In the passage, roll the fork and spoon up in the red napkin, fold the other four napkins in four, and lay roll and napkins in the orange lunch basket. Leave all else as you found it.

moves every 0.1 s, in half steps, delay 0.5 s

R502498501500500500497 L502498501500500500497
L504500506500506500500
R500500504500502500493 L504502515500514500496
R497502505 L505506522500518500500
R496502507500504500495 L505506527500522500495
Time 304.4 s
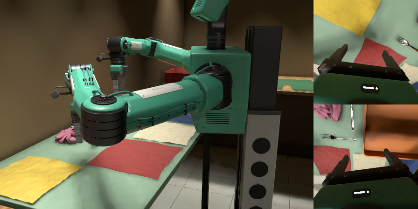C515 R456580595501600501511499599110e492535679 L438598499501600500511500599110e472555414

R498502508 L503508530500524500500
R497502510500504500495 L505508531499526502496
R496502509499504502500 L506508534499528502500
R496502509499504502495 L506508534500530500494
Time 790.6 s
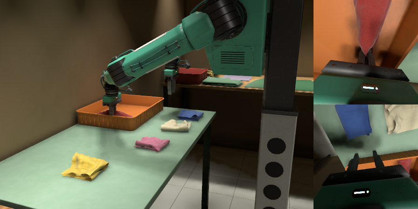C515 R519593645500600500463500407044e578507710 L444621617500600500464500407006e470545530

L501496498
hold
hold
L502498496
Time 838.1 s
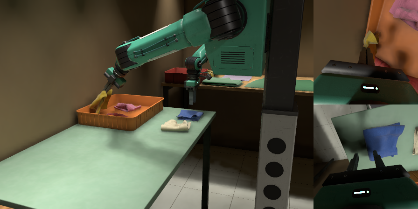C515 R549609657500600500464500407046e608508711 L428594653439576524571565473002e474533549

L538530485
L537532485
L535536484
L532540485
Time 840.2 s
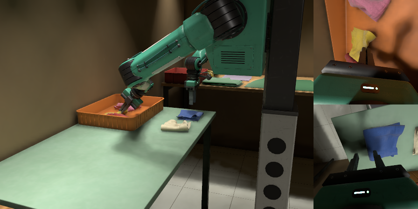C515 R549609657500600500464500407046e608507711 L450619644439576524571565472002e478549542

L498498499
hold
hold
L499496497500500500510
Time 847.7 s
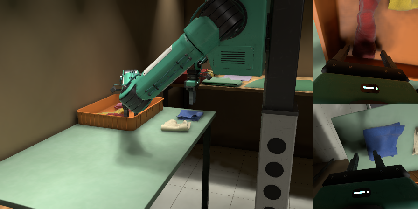C515 R549609657500600500464500407046e608507711 L468620610500600499537501593097e482566519

L501508498502498501500
L501510498
L500510496
L500508496
L501508498
L501506498
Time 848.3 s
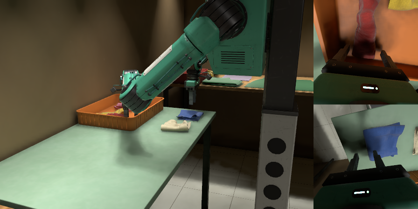C515 R549609657500600500464500407046e608507711 L468620610500600500537501593097e482566519

hold
hold
L501498498
hold
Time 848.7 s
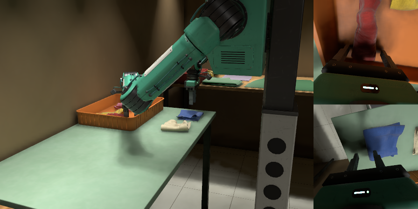C515 R549609657500600500464500407046e608507711 L468623610500600500536500593097e482567519

L502498496500500500496
L501498494
L499498493
L498498490
L496498489
L497500487501500498496
L498500490
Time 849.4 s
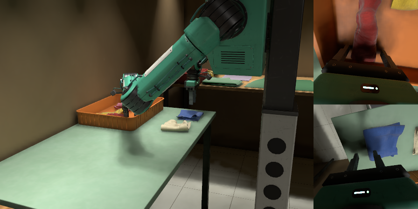C515 R549609657500600500464500407046e608507711 L468624610500600500536500593097e483568519

L498498490500500500496
L498498490
L499498488500502500496
L498498490
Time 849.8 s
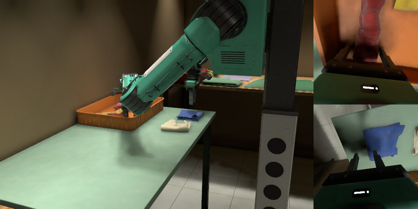C515 R549609657500600500464500407046e608507711 L467624609499600500536500593093e482568517

L497498492500500500496
hold
L502498496500500500496
hold
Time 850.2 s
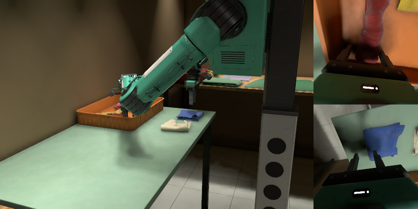C515 R549609657500600500464500407046e608507711 L467624607500600500536500593085e482568516

L501498498500500500496
L501498498
L501498498502500501496
hold
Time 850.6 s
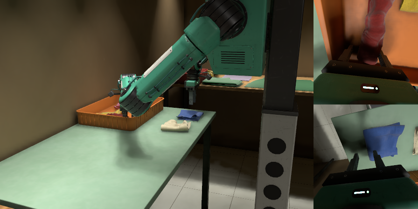C515 R549609657500600500464500407046e608507711 L466624606500600500536500593077e482568514

L502498496500500500496
hold
L501498498500500500496
hold
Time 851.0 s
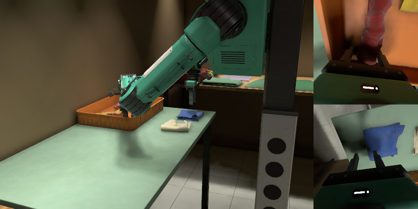C515 R549609657500600500464500407046e608507711 L466624606500600500536500593069e482568515

L502498501500500500496
L503496504500500500513
L503496504
L504496502500500500523
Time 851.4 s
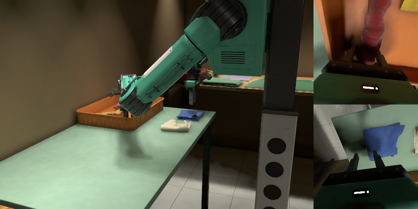C515 R549609657500600500464500407046e608507711 L466624606500600500536500593061e482568514

L504496502
L502490501
L501480498
L501466498
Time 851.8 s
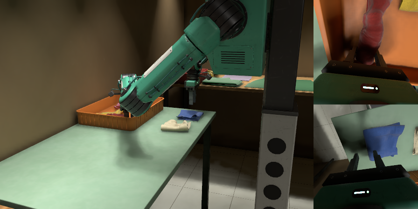C515 R549609657500600500464500407046e608507711 L466624606500600500536500593055e482568515

L501452498
L502442496
L503440495e482480500
L504442491e481480497
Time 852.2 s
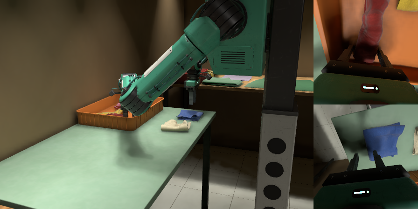C515 R549609657500600500464500407046e608507711 L467623607500600500536500593078e482568516

L508442484
L512442481
L512450479
L509464482e483482489
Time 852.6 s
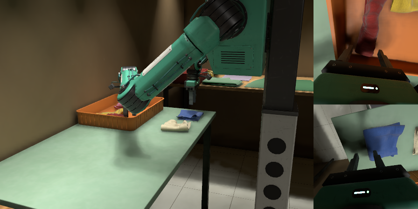C515 R549609657500600500464500407046e608507711 L467614607500600500536500593078e480566516

L505482489e485482495
L502492496
hold
hold
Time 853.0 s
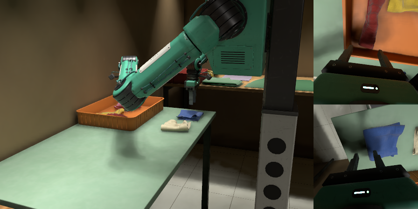C515 R549609657500600500464500407046e608507711 L468601605500600500536500593078e477562514

L525500486500498500495e491492487
L551500474500496500500e488492474
L565498463502494501500e487490467
L572498462502494501496e491492469
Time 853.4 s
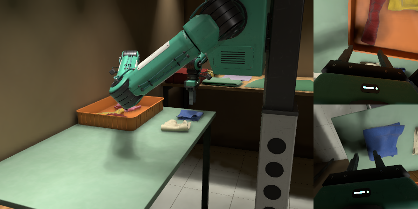C515 R549609657500600500464500407046e608507711 L469596603500600500536500593078e474560512

L575500466500494500500e489488477
L576504468498492499496e493494483
L573506469500492500500e506510487
L573510469501492498496e508514488
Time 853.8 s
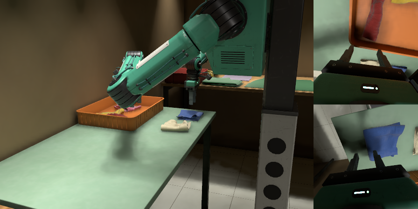C515 R549610657500600500464500407046e608508711 L474597600500600500535500594073e473559509

L572514471501492498500e511516492
L570518472500492500500e516522495
L569526474500494500500
L565534476501494498496
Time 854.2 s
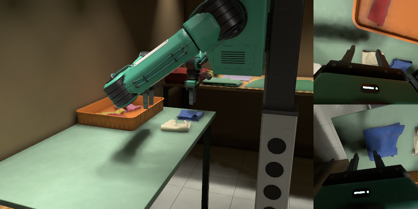C515 R549609657500600500464500407046e608507711 L492597592499600500529500596065e471557504

L558542482504496497500
L549544486505498498496
L529528490
L512510495503500499500
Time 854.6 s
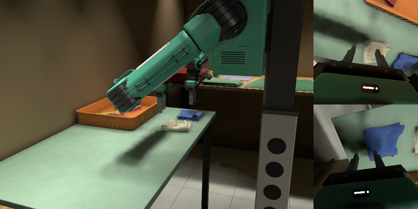C515 R549609657500600500464500407046e608508711 L505600587500600501524500597061e473561501

hold
hold
R501516494496496503500 L496514507501494498500
R503534490494494504500 L492532516503490499496
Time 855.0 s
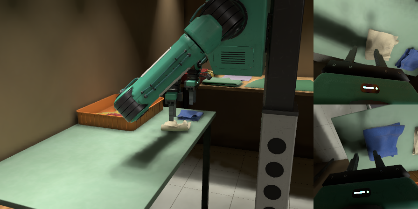C515 R549609657500600500464500407046e608508711 L518609583501600503521497598053e479568498

R503540490495494502500 L495538515
R501536494496496503500 L496534507502496501500
R500532496 L500530500e504502497
R502526496500500500500 L501528498
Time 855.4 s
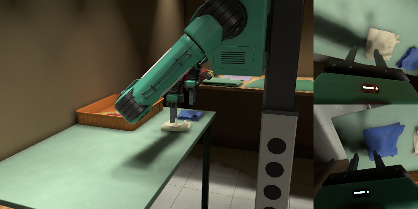C515 R549610657500600499464499407046e608508711 L519610583501600504521496598053e480569497

R501522498 L501524498
R501516498 L502518496
R501508498 L502508496
hold
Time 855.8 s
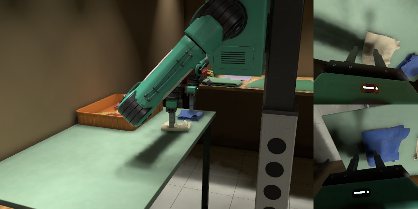C515 R549618656498600496468495405046e605510711 L518618586501600505516495599049e483572498

hold
hold
hold
R500498496
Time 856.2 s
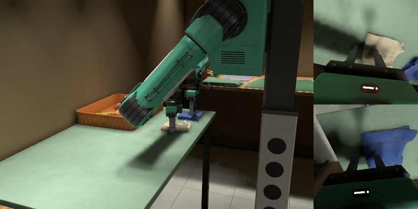C515 R549623656498600496468495405046e602513711 L518623585501600505516495599049e484572497

R500496496
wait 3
R501500498
L501500498
R502502496 L501502498
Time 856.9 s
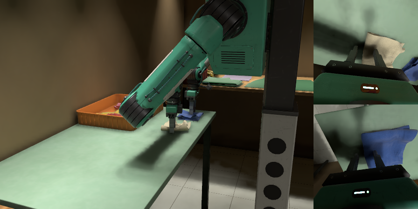C515 R549623656498600496468495405046e602513711 L518623585501600505516495599049e484573497

R502502496 L501504498
R501502498 L501504498
R501502498 L501502498
R500500496500500500496 L502502501500500500496
R500498491 L503500504
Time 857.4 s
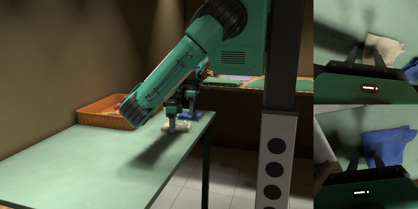C515 R549623656498600496468495405046e602513711 L518623585501600505516495599049e484573497

R499498488500500500496 L504498506500500500496
R499498488 L503498508
R499498488500500500496 L503500508500500500496
R499498488 L501498507
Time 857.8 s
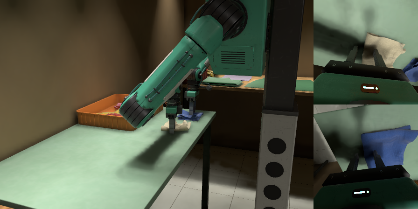C515 R549624656498600496468495405046e601513711 L518624586501600505516495599049e484573497

R496498489500500500496 L501498507502500501496
R496498489 L503498508
R498500490500500500496 L503500508500500500496
R499500488 L503502508
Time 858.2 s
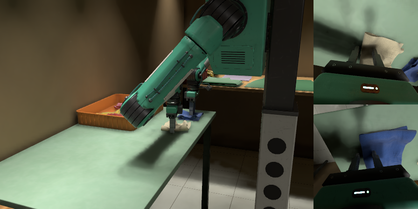C515 R548624654498600495468495405038e600514711 L518625587501600505516495599041e485573498

R498502490502500501496 L502502505500500500496
R499502493 L503502504
R500500496500500500496 L502502501500500500496
hold
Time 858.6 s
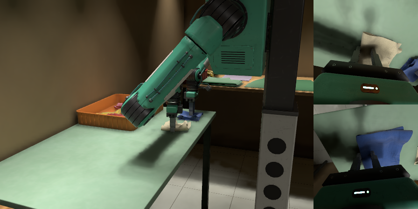C515 R547624652498600495468495405026e598515711 L518625590501600505516495599029e485573500

R501502498500500500496 L501504498500500500496
hold
R501502498500500500496 L502502496500500500496
hold
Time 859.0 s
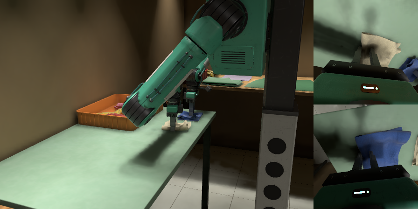C515 R547624650498600496468495405019e597516710 L519625591501600505516495599022e485574502

R501502498500500500497 L501504498500500500496
hold
R501502498500500500497 L499504497500500500497
hold
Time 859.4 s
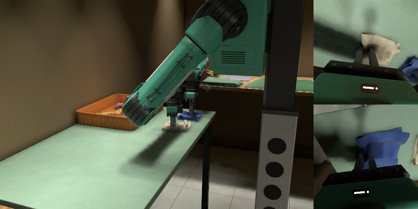C515 R547624650498600495468495405013e596516710 L519625591501600505516495599016e485574502

L499504497500500500497
hold
L501502498
hold
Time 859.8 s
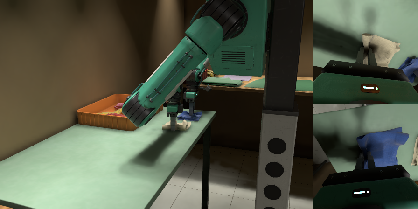C515 R547624650498600495468495405011e597516710 L519625591501600505516495599012e485574502

L499502497500500500497
R503500499 L499502497500500500505
L501500498
R501498498500500500497
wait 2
L499498497
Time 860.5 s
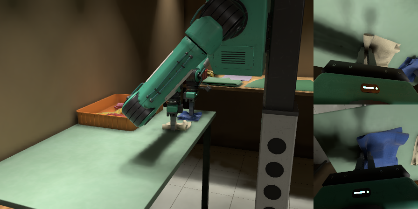C515 R547624650498600495468495405010e597516710 L519625591501600505516495599010e485574502

hold
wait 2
L502498496
L503494499502500501500
L503492499
